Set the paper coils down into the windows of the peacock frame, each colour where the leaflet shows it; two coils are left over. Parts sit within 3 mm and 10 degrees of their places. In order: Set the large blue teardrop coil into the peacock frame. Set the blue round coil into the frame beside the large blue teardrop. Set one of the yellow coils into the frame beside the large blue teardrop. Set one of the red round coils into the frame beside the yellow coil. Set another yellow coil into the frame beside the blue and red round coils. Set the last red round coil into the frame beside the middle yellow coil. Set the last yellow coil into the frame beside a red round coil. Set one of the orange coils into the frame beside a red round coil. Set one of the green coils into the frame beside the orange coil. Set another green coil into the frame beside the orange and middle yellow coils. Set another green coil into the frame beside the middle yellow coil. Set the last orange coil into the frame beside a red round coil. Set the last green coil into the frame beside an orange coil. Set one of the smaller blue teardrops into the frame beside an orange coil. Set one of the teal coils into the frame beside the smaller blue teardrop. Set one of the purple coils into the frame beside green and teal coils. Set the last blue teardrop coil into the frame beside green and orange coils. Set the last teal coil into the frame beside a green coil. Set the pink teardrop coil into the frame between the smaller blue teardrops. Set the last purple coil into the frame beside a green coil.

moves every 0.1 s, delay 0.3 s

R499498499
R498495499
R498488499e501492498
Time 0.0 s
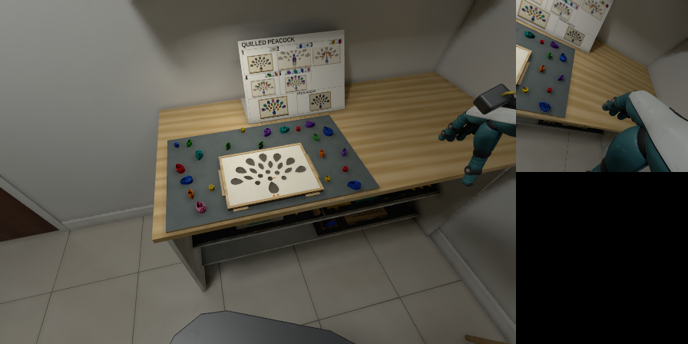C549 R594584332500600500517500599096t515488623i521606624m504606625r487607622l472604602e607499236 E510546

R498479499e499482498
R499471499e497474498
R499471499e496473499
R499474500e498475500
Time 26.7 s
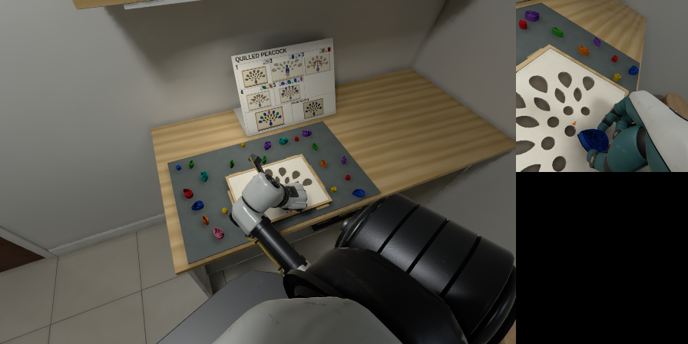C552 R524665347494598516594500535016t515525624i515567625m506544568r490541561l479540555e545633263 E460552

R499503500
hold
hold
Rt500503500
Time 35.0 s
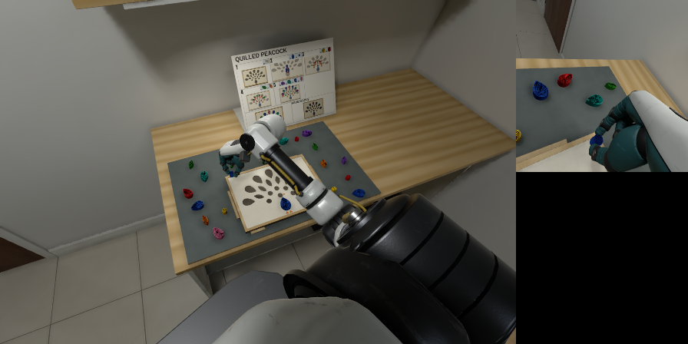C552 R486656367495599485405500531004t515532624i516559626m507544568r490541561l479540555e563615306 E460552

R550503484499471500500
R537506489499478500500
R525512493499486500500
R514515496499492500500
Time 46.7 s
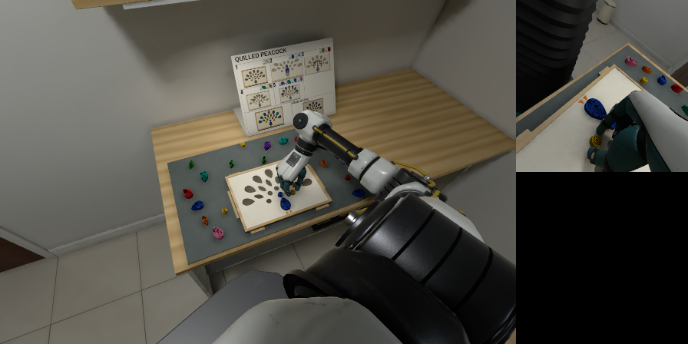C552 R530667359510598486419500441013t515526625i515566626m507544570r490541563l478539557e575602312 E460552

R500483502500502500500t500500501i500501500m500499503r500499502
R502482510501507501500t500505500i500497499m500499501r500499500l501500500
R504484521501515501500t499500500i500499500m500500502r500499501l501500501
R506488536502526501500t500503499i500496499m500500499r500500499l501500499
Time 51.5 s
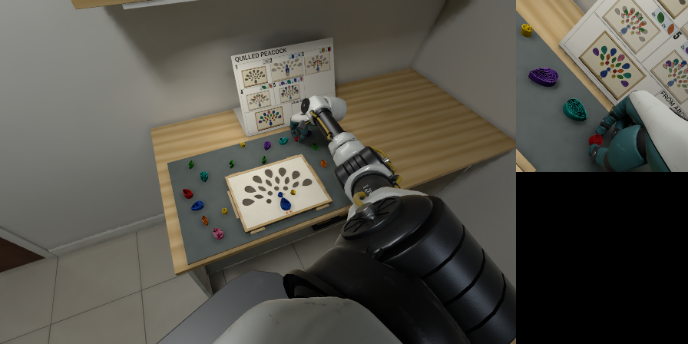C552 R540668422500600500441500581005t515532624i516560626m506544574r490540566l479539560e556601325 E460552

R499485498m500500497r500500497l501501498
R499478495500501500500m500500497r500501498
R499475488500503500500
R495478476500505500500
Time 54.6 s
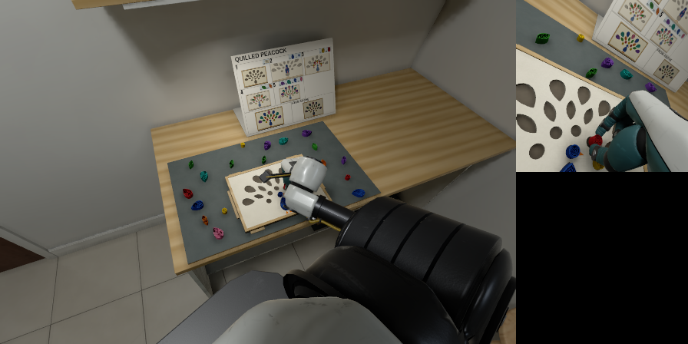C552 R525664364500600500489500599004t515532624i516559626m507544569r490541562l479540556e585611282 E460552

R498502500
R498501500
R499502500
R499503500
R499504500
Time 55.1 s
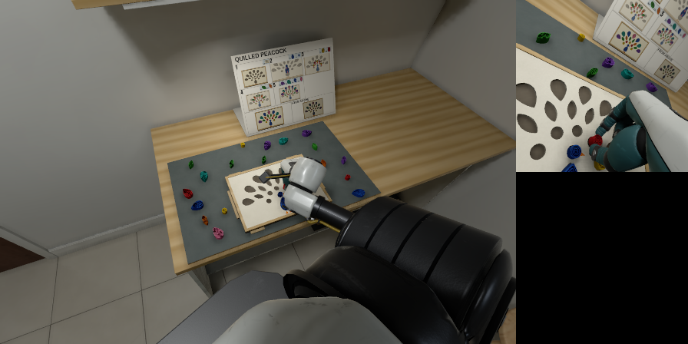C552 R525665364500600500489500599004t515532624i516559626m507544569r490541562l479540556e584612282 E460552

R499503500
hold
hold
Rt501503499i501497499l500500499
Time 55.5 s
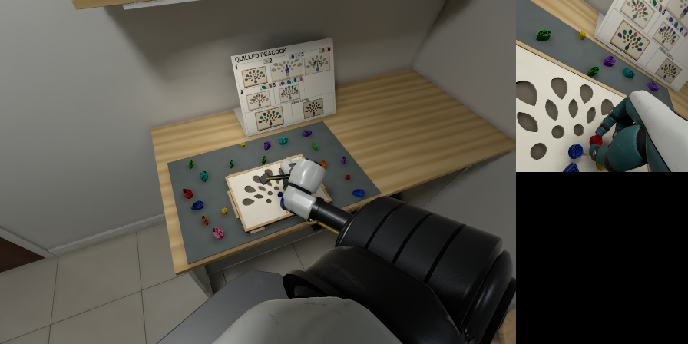C552 R525667364500600500489500599004t515532624i516559626m507544569r490541562l479540556e583613281 E460552

Rt500501500i500499500l500500499
Rt500498500i500502500l500500501
Rt500497500i499504500l500500501
Rt500496500i499506500
Rt500496500
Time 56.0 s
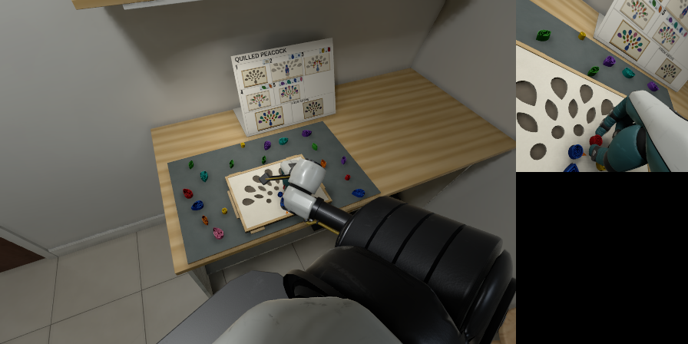C552 R525667364500600500489500599005t515531625i516559626m507544568r490541561l479540555e583613281 E460552

hold
Rt500497500i499504500
R499498500t500497500i499504500
R499491500i499504501
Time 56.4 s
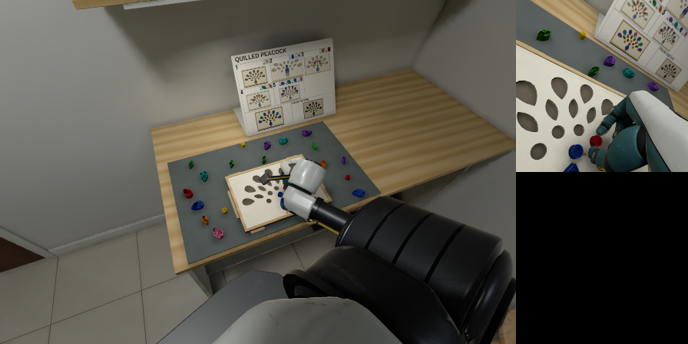C552 R525667364500600500489500599010t515528624i515562625m507544568r490541561l479540556e583613281 E460552

R497485501t500499500
R493482507500502500500t500502500m500500502r500500502l500500501
R487484515500505500500t500503500i500499499r500499503l500500502
R478487528500509500500
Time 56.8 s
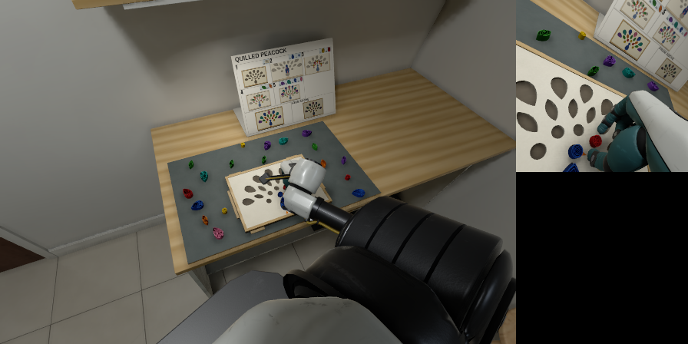C552 R525665364500600500489500599015t514525624i515567626m507544568r490541561l479540556e585611282 E460552

R470491539500512499500i500498499m500500502r500500502
R462493548500514499500i500499500m500500502r500500502l500500501
R459494552500515500500m500500502
R458495554500516500500m500500502l500499501
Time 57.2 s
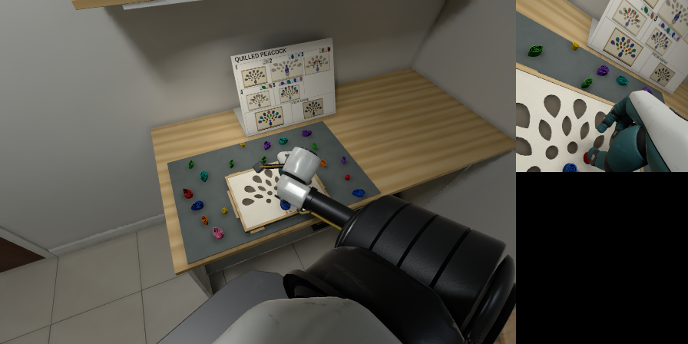C552 R519660372500600500498500600012t515528624i515566625m507544570r490540564l478540558e569621288 E460552

R459497553501516499500m499500502
R461498550501515499500
R463500547501515500500
R470504539501512500500m500500501
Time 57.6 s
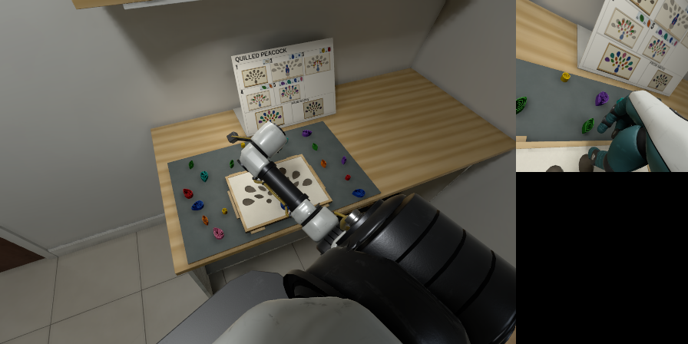C552 R504658392499600499518501598011t515528624i515565625m507544573r491540566l478539559e536625301 E460552

R476509532502510500500
R485514521502507499500
R492515511501504499500
R497511504501502500500
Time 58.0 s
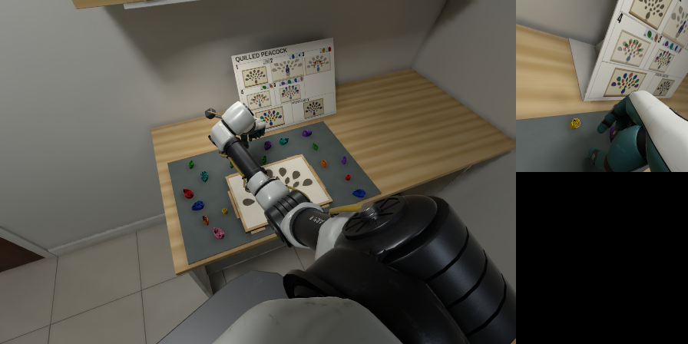C552 R490660409500600499535501594011t515528624i515565625m506543574r491540566l478539559e514615314 E460552

hold
hold
hold
hold
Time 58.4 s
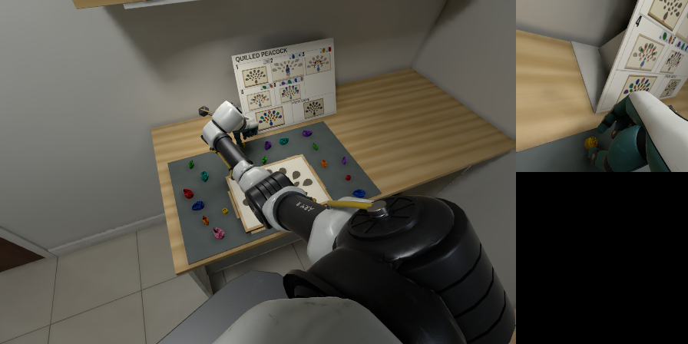C552 R487665414500600500540500591011t515528624i515565625m506543574r491540566l478539559e509611317 E460552

hold
R502498498
hold
hold
R500497499
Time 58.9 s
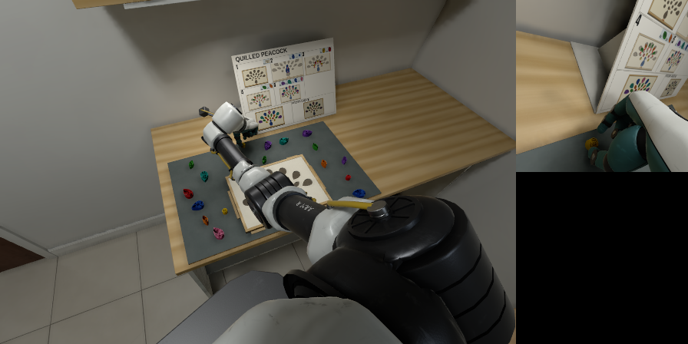C552 R487665414500600500541500591011t515528624i515565625m506543574r491540566l478539559e509611316 E460552

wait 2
R500498498t500498500i500502500
R499500497
R499504497
R499508497
R500507498
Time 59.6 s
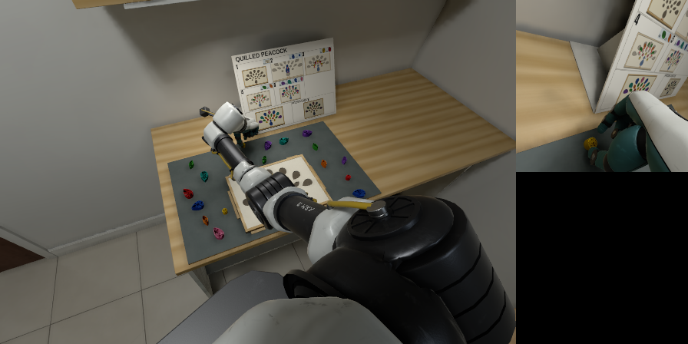C552 R488665414500600500541500591012t514527624i515566625m506543574r491540566l478539559e509612316 E460552

R500505499
hold
R500499499
hold
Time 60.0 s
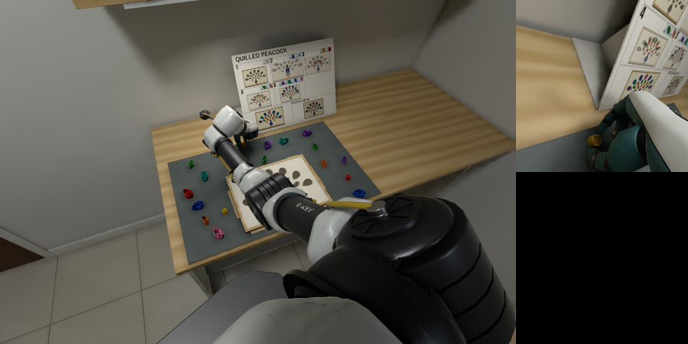C552 R487668413500600500540500591014t514526624i515567625m506544574r491540566l478539559e509611316 E460552

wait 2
Rt501506500i500495500
hold
Ri500495500
Rt500504500i501494500
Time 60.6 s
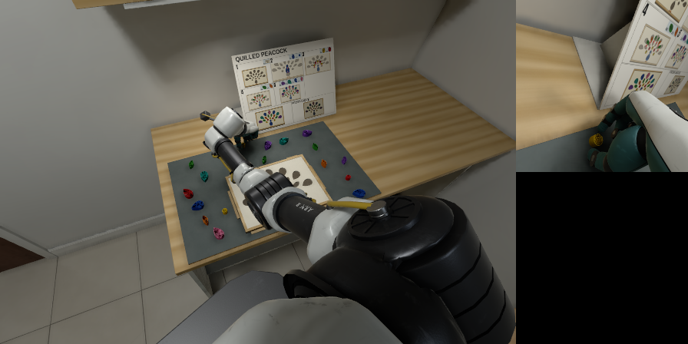C552 R487669413500600500540500591013t515527624i515566626m506543574r491540566l478539559e509611316 E460552

Rt500504500i501495500
Rt500502500
Rt500504498i500496498m500500499r500500499
Rm500500497r500500497l501500498
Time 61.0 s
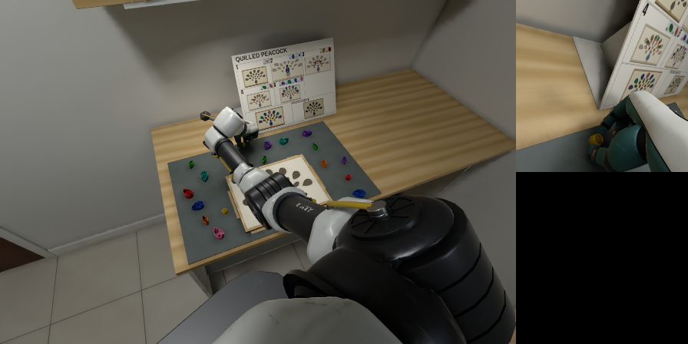C552 R487668413500600500541500591005t515532625i516561626m506543574r491540566l478539559e509611316 E460552

R500497499t500507498i500494498
R500490498i501494499m500500497r500500497l501500497
R500481497t501506499m500500497
R504476493500501500500
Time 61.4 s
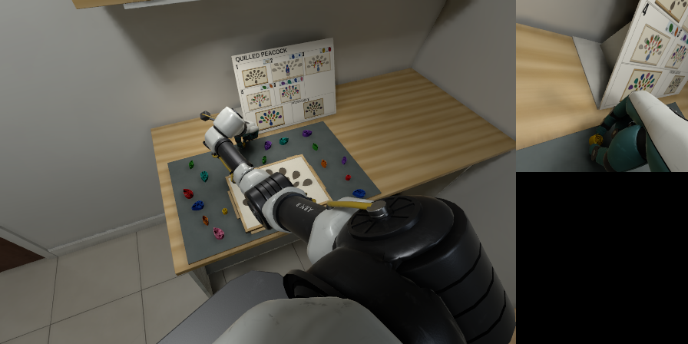C552 R487668413500600500541500591004t515533624i516560625m506544572r491540564l479539558e509611316 E460552

R508476486500502500500m500500498r499501498l500501499
R516483473500504500500
R522488461500505500500
R528493452499507500500
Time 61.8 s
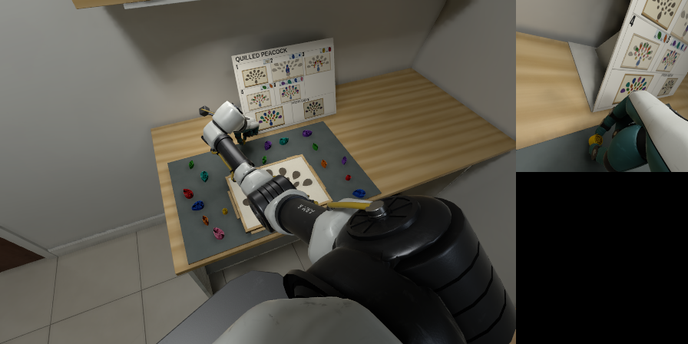C552 R489661411500600500542500591004t515533624i516560626m506544569r490540562l479539556e512614314 E460552

R531494448499508500500
R532496446499508500500
R533497445500508499500
R532499446500508499500
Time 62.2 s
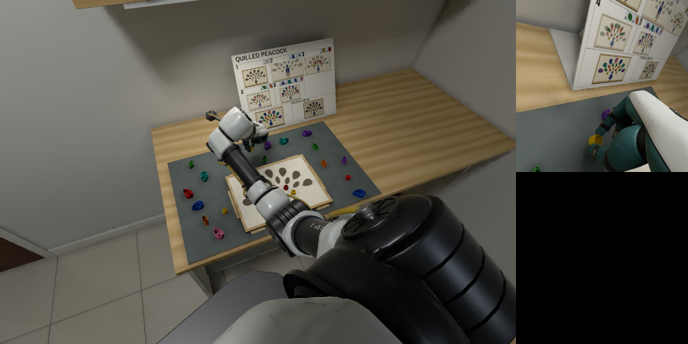C552 R499658395500600500549500587004t515533624i516559626m506544569r490541561l479540555e524624302 E460552

R530500448499507500500
R526501456499506500500
R521503465499505500500
R514509476499504499500
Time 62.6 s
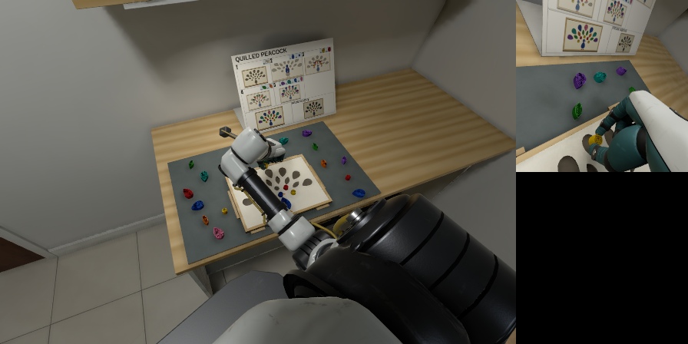C552 R511657374500600501558499582004t515533624i516559626m506544569r490541561l479540555e538630287 E460552

R508513485499503499500
R503514493
R500512498
R499507499500500500500
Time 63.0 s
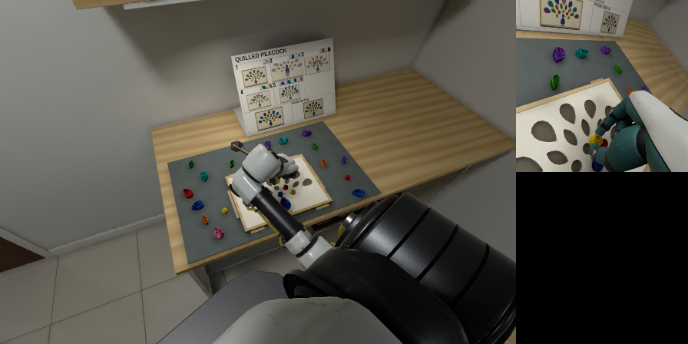C552 R517661364500600500562500578004t515533624i516559626m506544569r490541561l479540555e545631279 E460552

hold
hold
R499499500
hold
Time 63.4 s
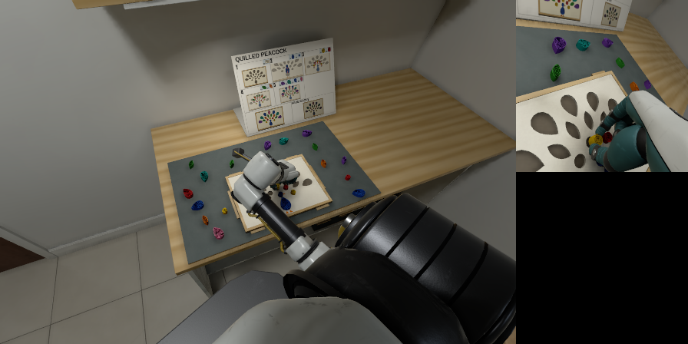C552 R518664363500600500563500578004t515533624i516559626m506544569r490541561l479540555e545632277 E460552

hold
hold
hold
hold
R498499500
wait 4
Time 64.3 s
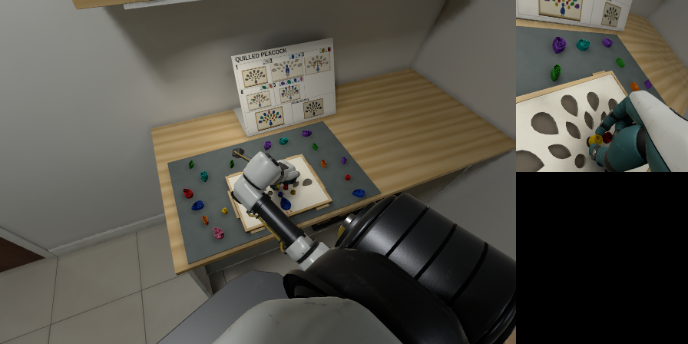C552 R517664363500600500563500578004t515533624i516559626m506544569r490541561l479540555e545632277 E460552

R500499499
R501500499
R501501499
R500502499
R499503499
R499504499
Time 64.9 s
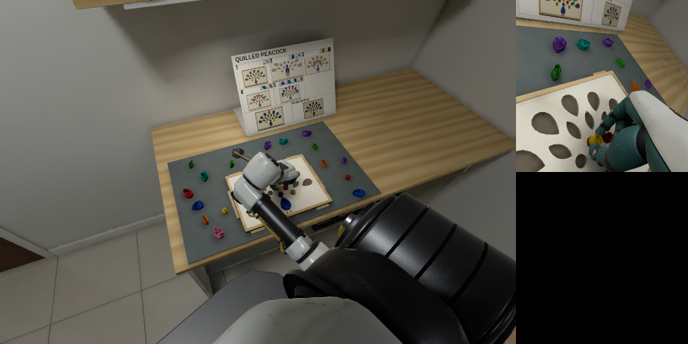C552 R518665363500600500563500578004t515533624i516559626m506544569r490541561l479540555e545631277 E460552

hold
hold
hold
Rt501503499i500497499
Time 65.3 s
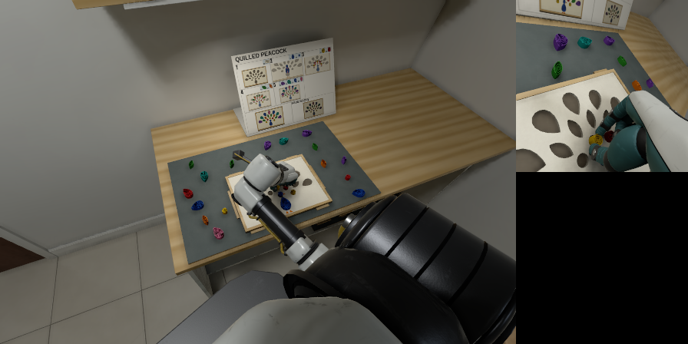C552 R518667363500600500563500578004t515533624i516559626m506544569r490541561l479540555e545632277 E460552

Rt500499500i500499500
Rt500498500i500502500
Rt500496500i500505500
Rt500496500
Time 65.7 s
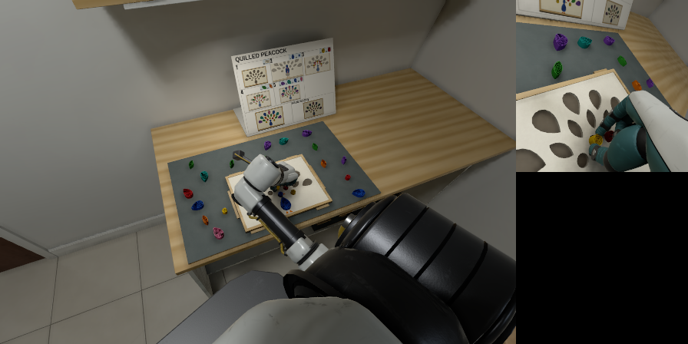C552 R518667363500600500563500578005t515532624i516559626m506544569r490541561l479540555e545632277 E460552

R499499500t500497500i499505500
Rt500500499
Rt500501500i499504500
R499495500
